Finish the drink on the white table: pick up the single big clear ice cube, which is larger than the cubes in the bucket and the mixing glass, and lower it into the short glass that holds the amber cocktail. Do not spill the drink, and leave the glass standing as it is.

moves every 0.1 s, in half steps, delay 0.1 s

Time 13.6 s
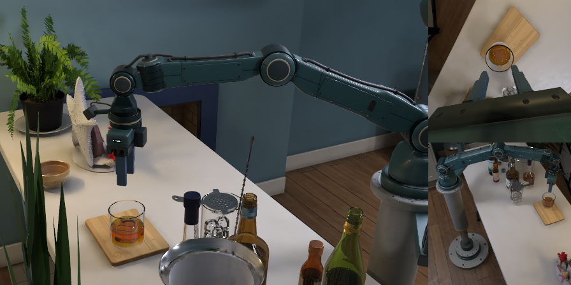C525 R458645518500600500514500599047

hold
hold
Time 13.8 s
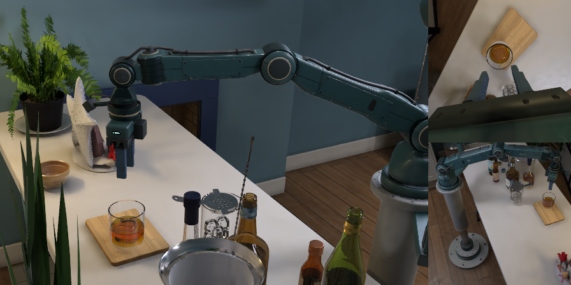C525 R458643518500600500514500599047

hold
hold
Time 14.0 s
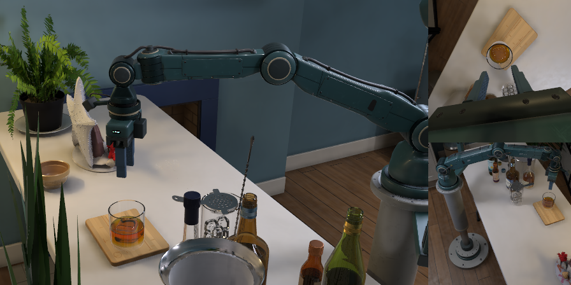C525 R458643518500600500514500599047

hold
hold
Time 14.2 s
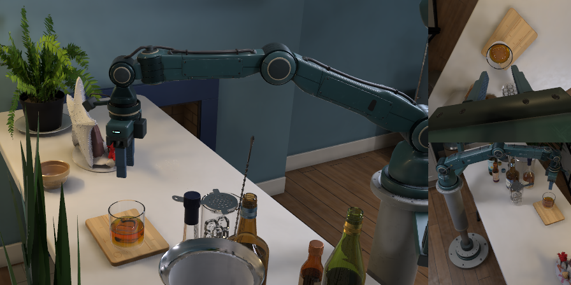C525 R458643518500600500514500599047

hold
hold
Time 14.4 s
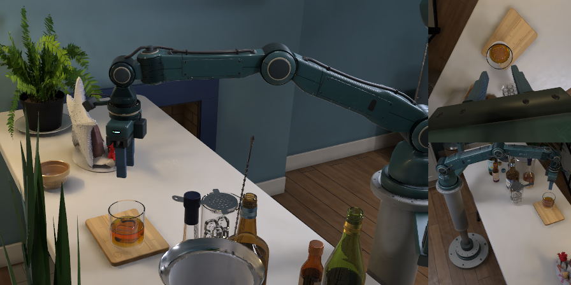C525 R458643518500600500514500599047

hold
hold
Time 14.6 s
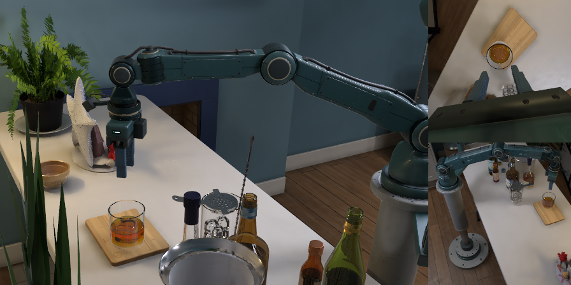C525 R458643518500600500514500599047

hold
hold
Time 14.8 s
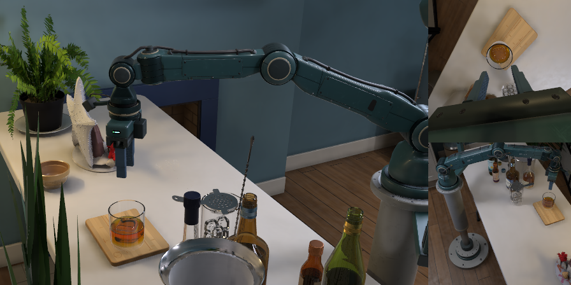C525 R458643518500600500514500599047

hold
hold
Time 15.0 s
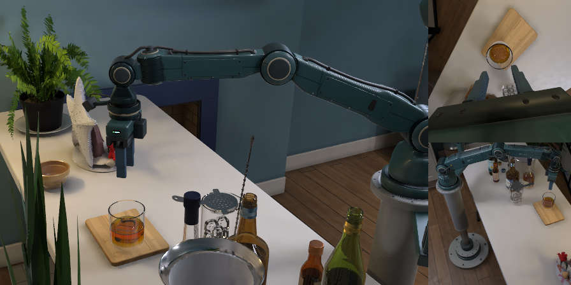C525 R458643518500600500514500599047

hold
hold
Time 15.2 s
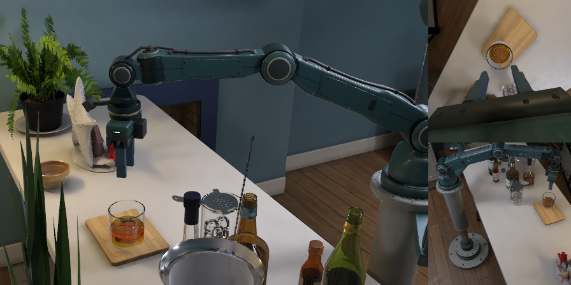C525 R458643518500600500514500599047

hold
hold
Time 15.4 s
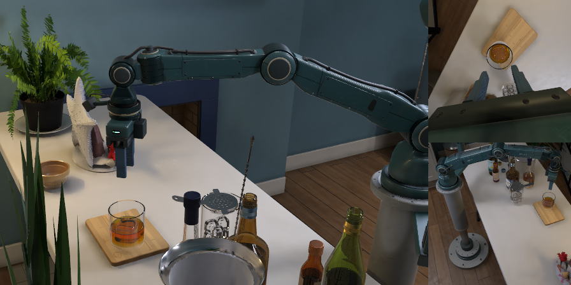C525 R458643518500600500514500599047

done
